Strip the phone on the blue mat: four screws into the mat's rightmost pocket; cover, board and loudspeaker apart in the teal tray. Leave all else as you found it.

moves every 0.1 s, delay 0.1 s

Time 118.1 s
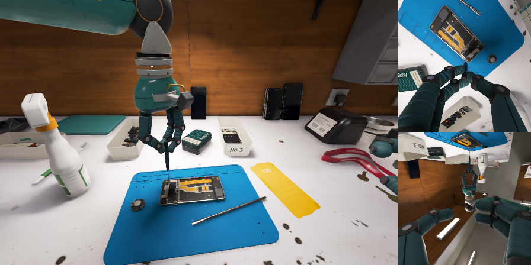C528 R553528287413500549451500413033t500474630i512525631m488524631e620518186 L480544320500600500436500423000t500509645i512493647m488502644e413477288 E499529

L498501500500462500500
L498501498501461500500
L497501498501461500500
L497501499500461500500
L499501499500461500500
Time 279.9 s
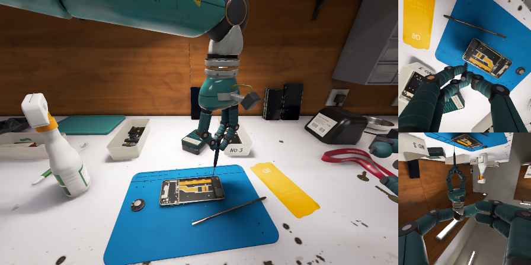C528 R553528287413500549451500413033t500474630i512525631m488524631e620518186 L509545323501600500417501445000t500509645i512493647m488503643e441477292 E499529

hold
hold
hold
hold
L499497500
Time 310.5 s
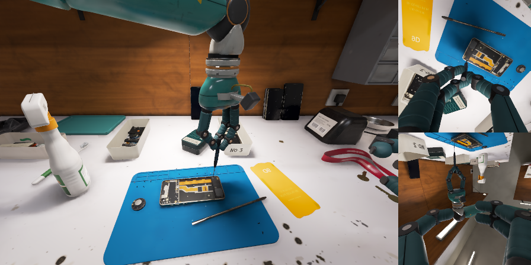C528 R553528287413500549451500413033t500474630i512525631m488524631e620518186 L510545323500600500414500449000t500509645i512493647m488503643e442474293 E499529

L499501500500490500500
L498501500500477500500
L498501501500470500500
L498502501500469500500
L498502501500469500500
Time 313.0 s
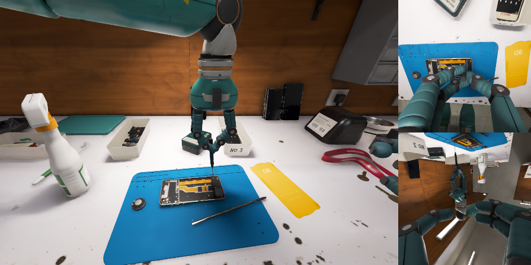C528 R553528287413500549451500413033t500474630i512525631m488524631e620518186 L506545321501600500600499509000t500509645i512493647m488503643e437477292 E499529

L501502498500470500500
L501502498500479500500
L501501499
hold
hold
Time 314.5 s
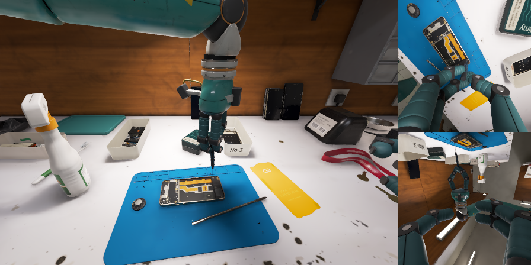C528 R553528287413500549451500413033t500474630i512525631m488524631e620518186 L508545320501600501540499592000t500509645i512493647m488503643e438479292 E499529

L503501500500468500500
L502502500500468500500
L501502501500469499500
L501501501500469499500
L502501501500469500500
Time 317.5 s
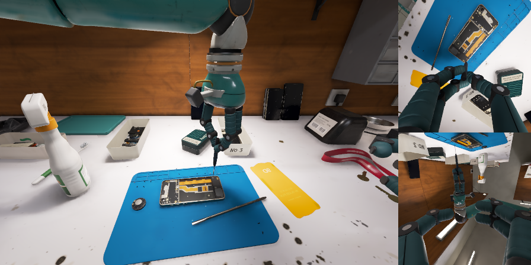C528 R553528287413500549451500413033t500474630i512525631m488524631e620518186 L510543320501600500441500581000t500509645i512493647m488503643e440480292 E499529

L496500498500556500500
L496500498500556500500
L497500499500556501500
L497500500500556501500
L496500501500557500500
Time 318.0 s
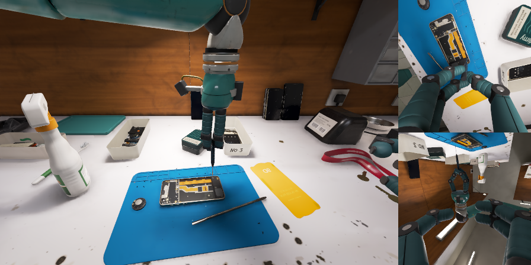C528 R553528287413500549451500413033t500474630i512525631m488524631e620518186 L508543320500600500540500592000t500509645i512493647m488503643e438478292 E499529

L496500502500557500500
L497500502500556500500
L497500503499556500500
L497500503500556500500
L499500504500556500500
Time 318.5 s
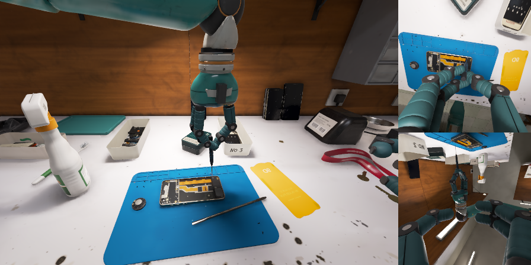C528 R553528287413500549451500413033t500474630i512525631m488524631e620518186 L506543321500600499599500510000t500509645i512493647m488503643e437476292 E499529

L500500504500556500500
L501500504500556500500
L501500504500556500500
L502500504500557500500
L503500503500557500500
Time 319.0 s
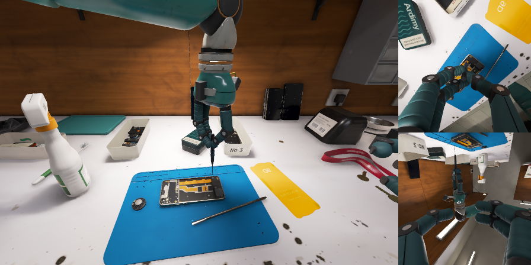C528 R553528287413500549451500413033t500474630i512525631m488524631e620518186 L506543323500600500558500419000t500509645i512493647m488503643e438474293 E499529

L504500502500556500500
L504500501500556500500
L504500501500556500500
L504500500500556500500
L504500499500557500500
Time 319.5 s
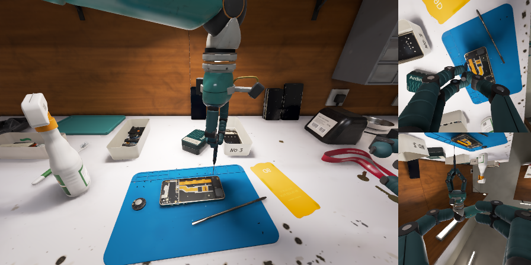C528 R553528287413500549451500413033t500474630i512525631m488524631e620518186 L508543324500600500458500409000t500509645i512493647m488503643e440473293 E499529

L503500499500553500500
L502500499500533500500
L501501500t500488494i500517492
L500501500
hold
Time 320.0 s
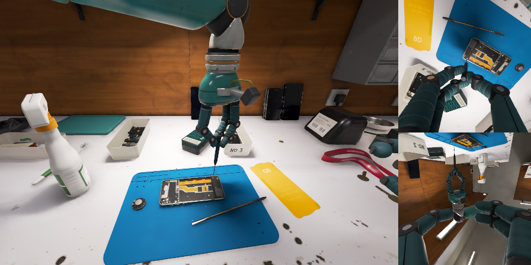C528 R553528287413500549451500413033t500474630i512525631m488524631e620518186 L510543323501600500414501449000t500509645i512493647m488503643e441473293 E499529

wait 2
L500502499
L500503499
L500504499
L500503500
L500502500
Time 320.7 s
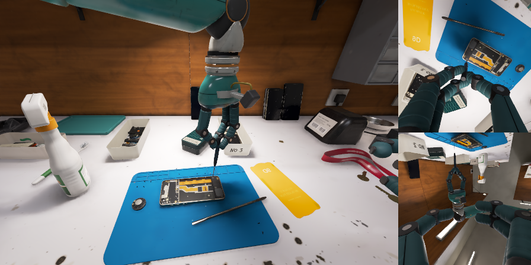C528 R553528287413500549451500413033t500474630i512525631m488524631e620518186 L509544323501600500414501449000t500509645i512493647m488503643e441474293 E499529

L500502500
L500502500
L500500500
hold
hold
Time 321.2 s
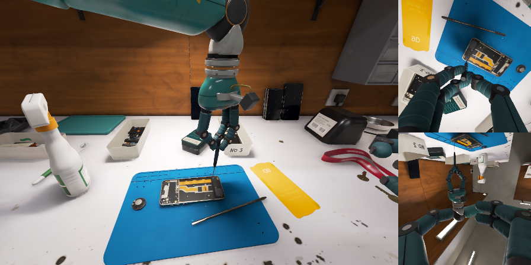C528 R553528287413500549451500413033t500474630i512525631m488524631e620518186 L509545323501600500414501449000t500509645i512493647m488503643e441474293 E499529

hold
hold
hold
hold
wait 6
L500496500
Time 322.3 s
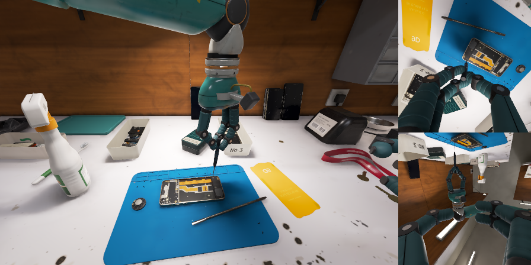C528 R553528287413500549451500413033t500474630i512525631m488524631e620518186 L509545323501600500414501449000t500509645i512493647m488503643e441474293 E499529

L500493500
hold
hold
L500500500
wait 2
L500502500
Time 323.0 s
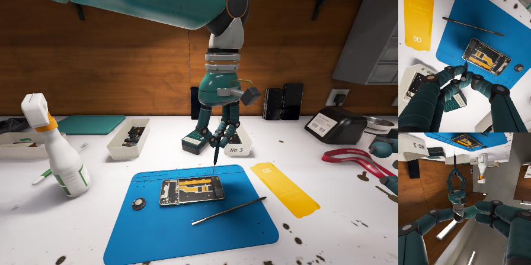C528 R553528287413500549451500413033t500474630i512525631m488524631e620518186 L509543323501600500414500449000t500509645i512493647m488503643e441473293 E499529

L500504500
L500504500
L500503500
hold
L500502500
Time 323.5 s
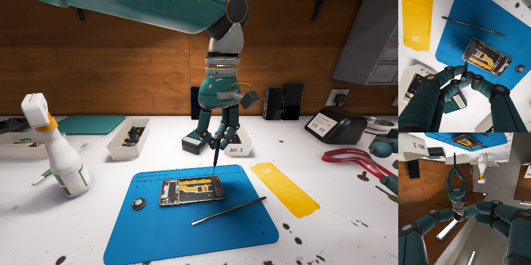C528 R553528287413500549451500413033t500474630i512525631m488524631e620518186 L509544323501600500414500449000t500509645i512493647m488503643e441474293 E499529

L501502500
L500503500
L500500500
hold
L500499500
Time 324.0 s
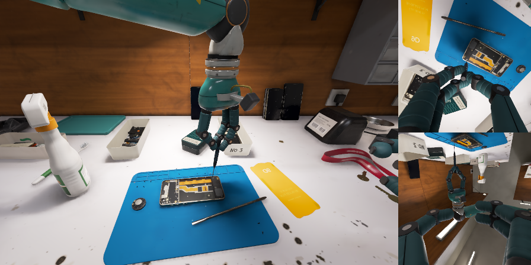C528 R553528287413500549451500413033t500474630i512525631m488524631e620518186 L510545323500600500414500449000t500509645i512493647m488503643e441474293 E499529

hold
hold
hold
hold
hold
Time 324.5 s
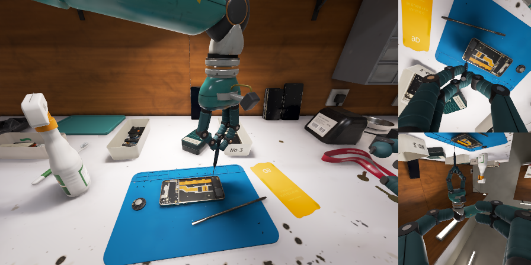C528 R553528287413500549451500413033t500474630i512525631m488524631e620518186 L510545323501600500414501449000t500509645i512493647m488503643e441474293 E499529

hold
hold
hold
hold
hold
L500496500
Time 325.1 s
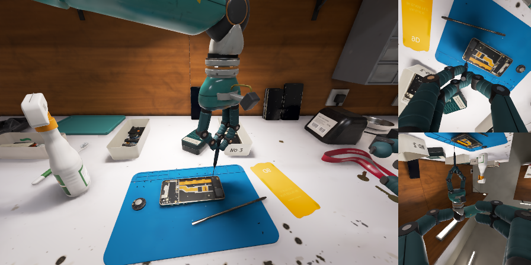C528 R553528287413500549451500413033t500474630i512525631m488524631e620518186 L510545323501600500414501449000t500509645i512493647m488503643e441474293 E499529

L500493500
hold
hold
L500500500
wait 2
L500502500
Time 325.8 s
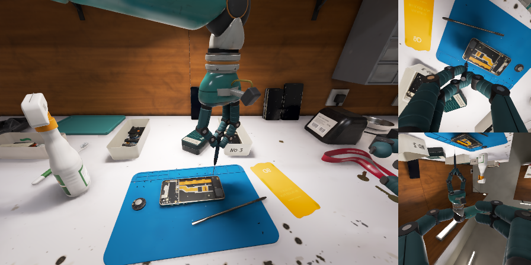C528 R553528287413500549451500413033t500474630i512525631m488524631e620518186 L510543323501600500414500449000t500509645i512493647m488503643e441473293 E499529

L500503500
L500504500
hold
L500502500
L500502500
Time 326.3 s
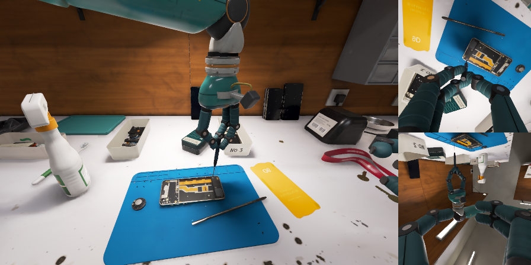C528 R553528287413500549451500413033t500474630i512525631m488524631e620518186 L510544323501600500414500449000t500509645i512493647m488503643e441474293 E499529

L500503499
hold
L500500500
hold
hold
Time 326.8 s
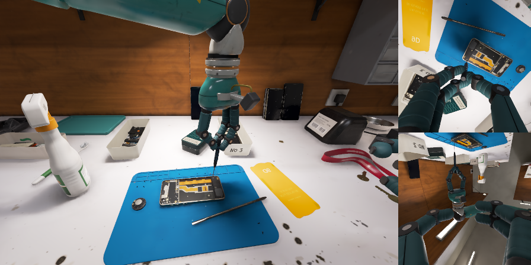C528 R553528287413500549451500413033t500474630i512525631m488524631e620518186 L510545323501600500414500449000t500509645i512493647m488503643e441474293 E499529

hold
hold
hold
hold
hold
hold
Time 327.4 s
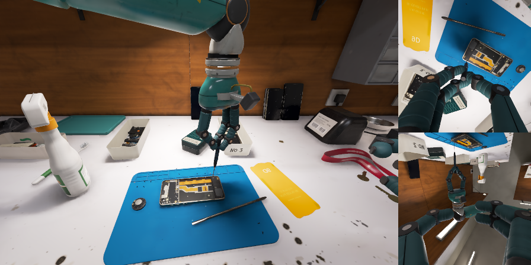C528 R553528287413500549451500413033t500474630i512525631m488524631e620518186 L510545323501600500414501449000t500509645i512493647m488503643e441474293 E499529

hold
L500496500
L500493500
hold
hold
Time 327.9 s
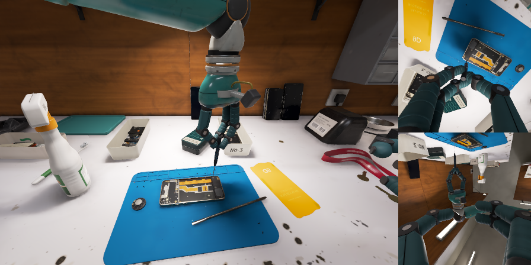C528 R553528287413500549451500413033t500474630i512525631m488524631e620518186 L510543323501600500414501449000t500509645i512493647m488503643e441473293 E499529

L500500500
hold
hold
L500502500
L500504500
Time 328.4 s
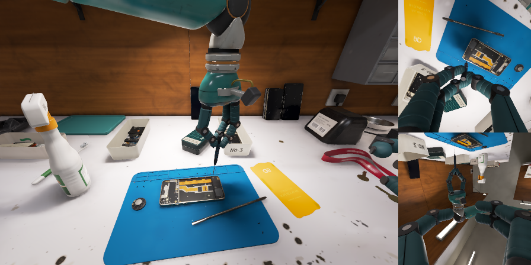C528 R553528287413500549451500413033t500474630i512525631m488524631e620518186 L510543323501600500414500449000t500509645i512493647m488503643e441473293 E499529

L500504500
L500502500
L500502500
L500502500
L500502500
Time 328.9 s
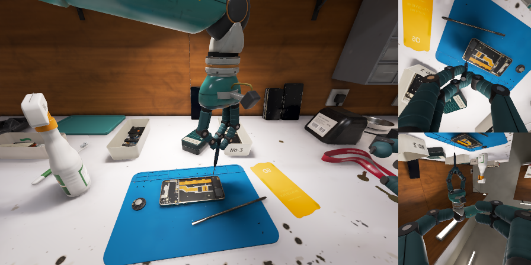C528 R553528287413500549451500413033t500474630i512525631m488524631e620518186 L510544323501600500414501449000t500509645i512493647m488503643e441474293 E499529

L500502500
L500503500
L500500500
hold
hold
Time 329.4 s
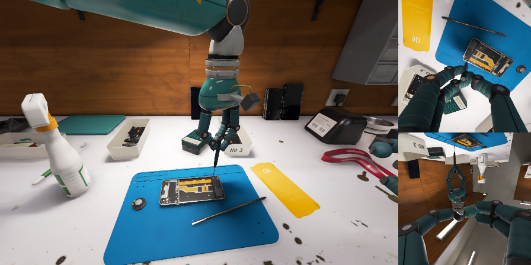C528 R553528287413500549451500413033t500474630i512525631m488524631e620518186 L510545323501600500414501449000t500509645i512493647m488503643e442474293 E499529

hold
hold
L500500500
L500499500
hold
L501499500
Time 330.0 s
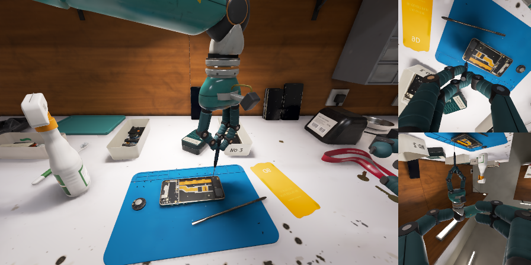C528 R553528287413500549451500413033t500474630i512525631m488524631e620518186 L510545323501600500414500449000t500509645i512493647m488503643e441474293 E499529

hold
L500501500
L500502500
L500503500t500489495i500518491
L500503500
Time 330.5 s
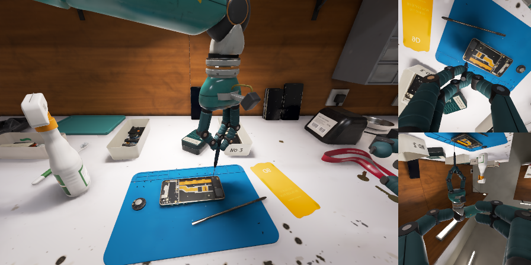C528 R553528287413500549451500413033t500474630i512525631m488524631e620518186 L510545323501600500414501449000t500509645i512493647m488503643e442474293 E499529

L500500500
hold
hold
hold
hold
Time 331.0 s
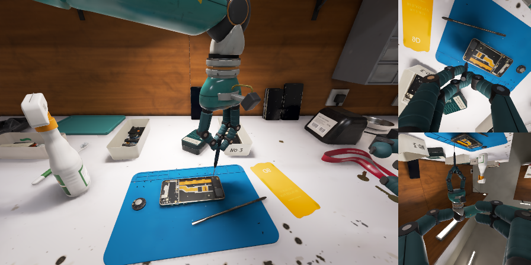C528 R553528287413500549451500413033t500474630i512525631m488524631e620518186 L510545323501600500414500449000t500509645i512493647m488503643e442474293 E499529

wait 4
L500500500
L499499499
L499498499
L500499500
L501501500
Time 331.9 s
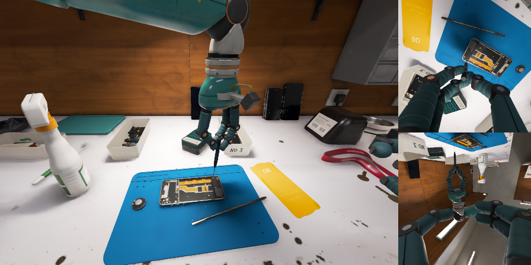C528 R553528287413500549451500413033t500474630i512525631m488524631e620518186 L510544323500600500414500449000t500509645i512493647m488503643e441474293 E499529

L500502500
L500503500
hold
L500500500
hold
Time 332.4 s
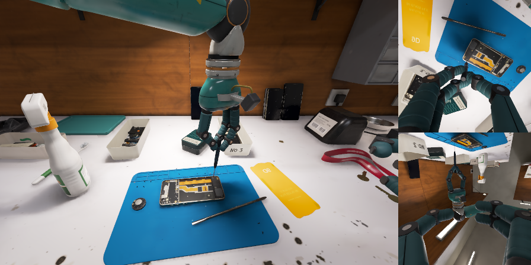C528 R553528287413500549451500413033t500474630i512525631m488524631e620518186 L510545323501600500414501449000t500509645i512493647m488503643e442474293 E499529

hold
hold
hold
hold
hold
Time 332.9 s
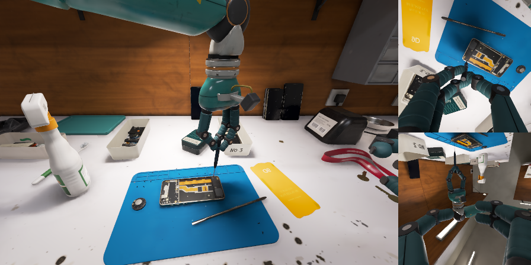C528 R553528287413500549451500413033t500474630i512525631m488524631e620518186 L510545323501600500414501449000t500509645i512493647m488503643e442474293 E499529

hold
hold
hold
hold
hold
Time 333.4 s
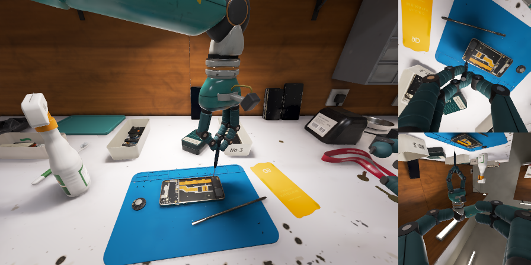C528 R553528287413500549451500413033t500474630i512525631m488524631e620518186 L510545323501600500414501449000t500509645i512493647m488503643e442474293 E499529

hold
hold
L500496500
L500492500
hold
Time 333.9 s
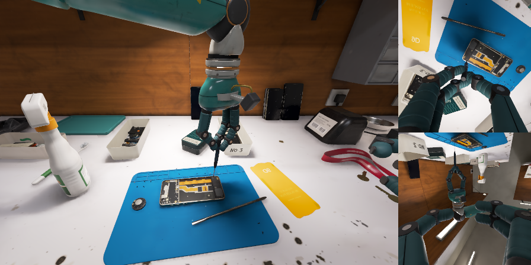C528 R553528287413500549451500413033t500474630i512525631m488524631e620518186 L510544323500600500414500449000t500509645i512493647m488503643e441474293 E499529

L500498500
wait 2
L500501500
L500503500
L499504500
L500503500
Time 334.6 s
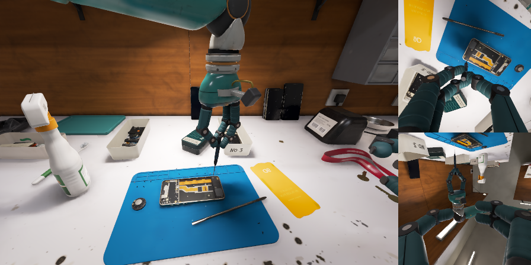C528 R553528287413500549451500413033t500474630i512525631m488524631e620518186 L510543323501600500414501449000t500509645i512493647m488503643e441473293 E499529

L500503500
L500503500
L500502500
L500500500
hold
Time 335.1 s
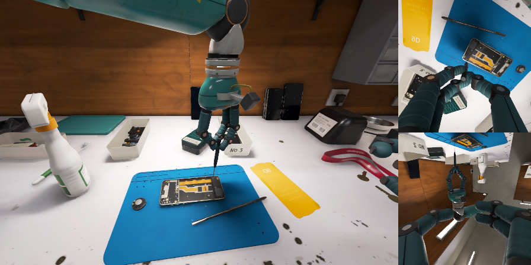C528 R553528287413500549451500413033t500474630i512525631m488524631e620518186 L510545323501600500414501449000t500509645i512493647m488503643e441474293 E499529

hold
hold
hold
hold
hold
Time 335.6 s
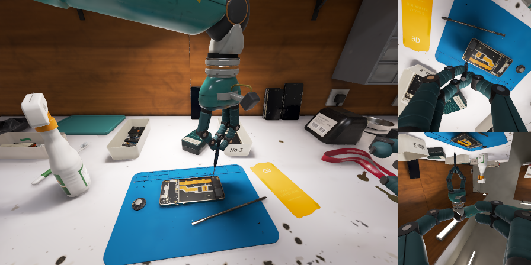C528 R553528287413500549451500413033t500474630i512525631m488524631e620518186 L510545323501600500414501449000t500509645i512493647m488503643e441474293 E499529

L500496500
L500493500
hold
hold
L500500500
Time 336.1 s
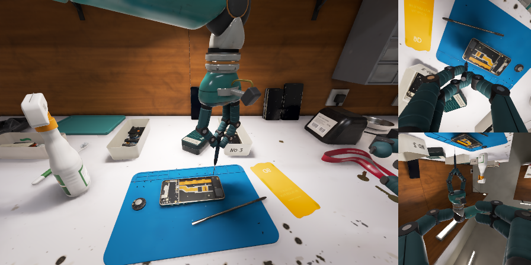C528 R553528287413500549451500413033t500474630i512525631m488524631e620518186 L510543323501600500414501449000t500509645i512493647m488503643e441473293 E499529

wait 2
L500502500
L500504501
L500504501
L500503500
hold
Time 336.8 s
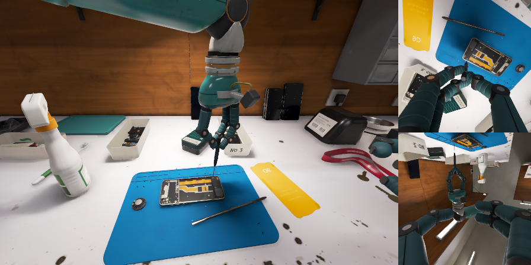C528 R553528287413500549451500413033t500474630i512525631m488524631e620518186 L510544323501600500414501449000t500509645i512493647m488503643e441473293 E499529

L500502500
L500502500
L500503500
L500500500
hold
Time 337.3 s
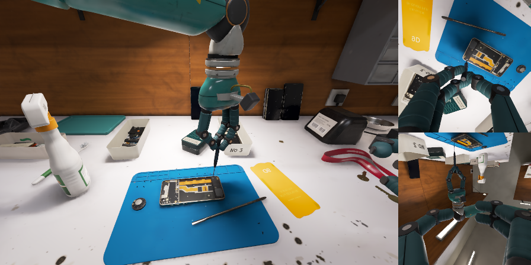C528 R553528287413500549451500413033t500474630i512525631m488524631e620518186 L510545323501600500414501449000t500509645i512493647m488503643e441474293 E499529

hold
hold
hold
hold
hold
hold
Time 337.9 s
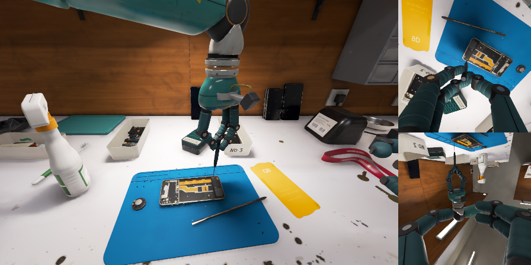C528 R553528287413500549451500413033t500474630i512525631m488524631e620518186 L510545323501600500414501449000t500509645i512493647m488503643e441474293 E499529

hold
hold
L500500500500498500500
L500501500500488500500
L499501501500476500500
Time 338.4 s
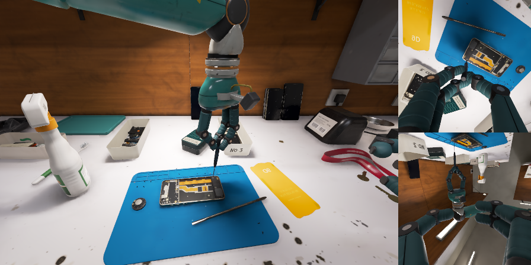C528 R553528287413500549451500413033t500474630i512525631m488524631e620518186 L510545323501600500416501446000t500509645i512493647m488503643e441474293 E499529

L498502501500470500500
L498502502499468500500
L498501501499468500500
L498501500500469500500
L497502500500469500500
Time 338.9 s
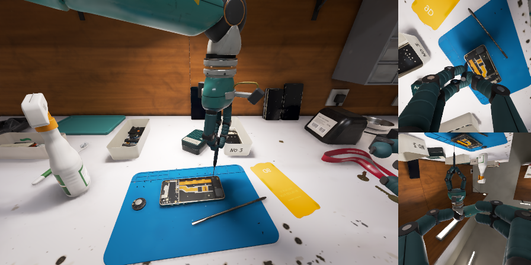C528 R553528287413500549451500413033t500474630i512525631m488524631e620518186 L509545324500600499458500409000t500509645i512493647m488503643e441474293 E499529

L497502499500469500500
L497501499500469500500
L498501499500468500500
L498501499500468500500
L498502499500469500500
